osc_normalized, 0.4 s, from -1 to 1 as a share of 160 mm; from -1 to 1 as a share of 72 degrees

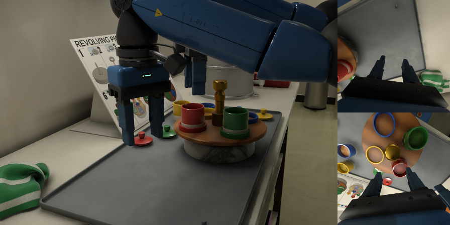R 519 26 163, 1 1 -100, -56 83 0, 65. L 536 241 122, 0 0 -100, 52 85 -1, 47. Base. Camera 272 687 324, 41 -86 -30, -91 -42 -3

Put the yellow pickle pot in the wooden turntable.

[0.303, -0.602, -0.017, 0.018, -0.046, -0.195, -0.39, 0.000, 0.000, 0.000, 0.000, 0.000, 0.000, 0.01, 0.000, 0.000, 0.000]
